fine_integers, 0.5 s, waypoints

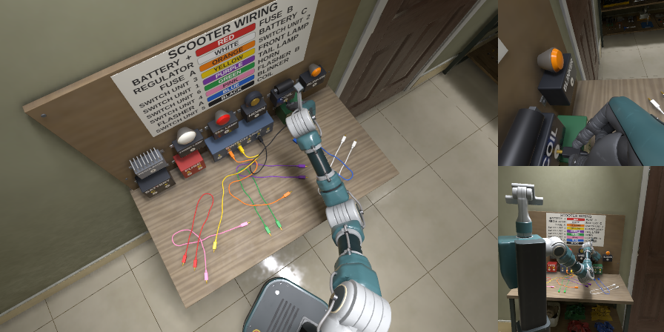R 445 -699 181, 66 -26 -71, -58 -77 -26, 1, tips 13 32 125, 16 53 126, 6 44 63, -10 42 56, -22 41 51. Base. Camera 293 -122 1127, 17 -29 -94, -87 -50 0
44533,-69880,18067,-26969,10629,-12039,103,1270,3242,12493,1641,5252,12584,628,4439,6315,-1034,4213,5614,-2177,4127,5122,0,0,0

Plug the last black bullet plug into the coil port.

45367,-69992,18132,-26969,11206,-11893,0,1850,6368,11221,2232,2409,11097,629,4440,6305,-1005,4197,5641,-2114,4057,5145,17,-13,10
